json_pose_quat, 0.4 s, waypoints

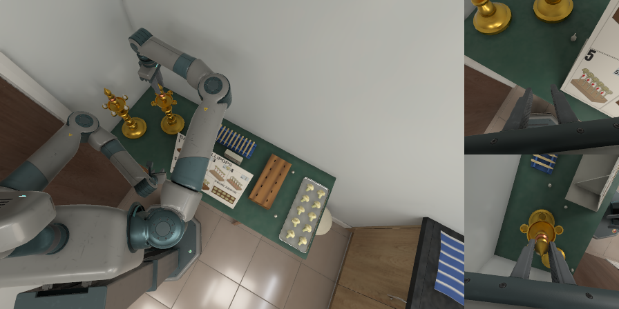R 697 -141 367, 0 0 -100, -94 35 0, 29. L 370 -88 86, 50 4 -87, 8 -100 0, 39. Base. Camera 51 -370 1227, 33 -10 -94, -6 -99 9
{"right": {"position": [0.697, -0.141, 0.367], "rotation": [0.000, 0.571, -0.821, 0.000], "gripper": 0.029}, "left": {"position": [0.370, -0.088, 0.086], "rotation": [0.009, -0.965, -0.037, -0.258], "gripper": 0.039}, "base": [0.000, 0.000, 0.000]}

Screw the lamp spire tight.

{"right": {"position": [0.697, -0.140, 0.367], "rotation": [0.000, 0.567, -0.824, 0.000], "gripper": 0.040}}
